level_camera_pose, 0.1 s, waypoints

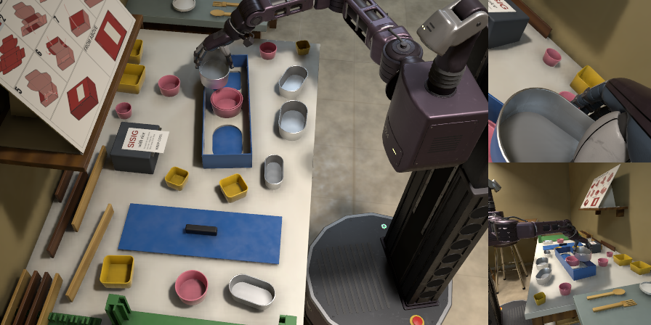R -88 1080 1185, -8 99 -11, -100 -9 -2, 81, tips 11 -13 102, 18 87 105, 4 86 105, -10 86 102, -24 81 89. Base. Camera 1196, 0 79 61, 100 0 0
R478770546492599489400491498081t500500500i500500500m500500500r500500500l500500500 B500500500

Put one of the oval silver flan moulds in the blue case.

R478770546492599490400492498072t498526504i499482503m500492500r501493501 B496587500
